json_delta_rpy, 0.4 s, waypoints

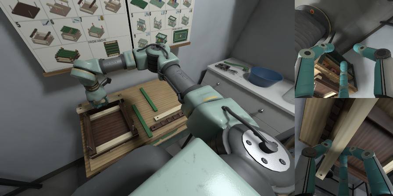R 551 -52 268, 19 -2 -98, -98 11 -19, 17, tips 0 -38 152, 5 2 142, -6 2 142. L 301 403 297, 0 -1 -100, 29 96 0, 49, tips 0 33 147, 28 -17 146, -28 -16 147. Base. Head -34 46. Camera 92 -43 714, 57 -40 -72, -57 -82 0

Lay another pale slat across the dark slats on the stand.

{"right": {"position": {"x": -1.2, "y": -1.1, "z": -8.4}, "rotation": {"roll": -0.2, "pitch": -1.2, "yaw": 0.0}, "grip": 0.02, "thumb": {"thumb_x": 0.0, "thumb_y": 9.0, "thumb_z": -1.7}, "index": {"index_x": -9.3, "index_y": -4.6, "index_z": -6.3}, "middle": {"middle_x": 9.8, "middle_y": -4.7, "middle_z": -6.1}}, "left": {"position": {"x": 0.0, "y": -0.4, "z": 0.1}, "rotation": {"roll": 0.1, "pitch": 0.0, "yaw": 0.0}, "thumb": {"thumb_x": 0.0, "thumb_y": 0.6, "thumb_z": 0.2}, "index": {"index_x": -0.1, "index_y": -0.3, "index_z": 0.6}, "middle": {"middle_x": -0.3, "middle_y": -0.3, "middle_z": 0.1}}, "base": {"forward": 0.1, "left": 0.0, "turn_left": 0.0}, "head": {"pan": 0.1, "tilt": -0.1}}
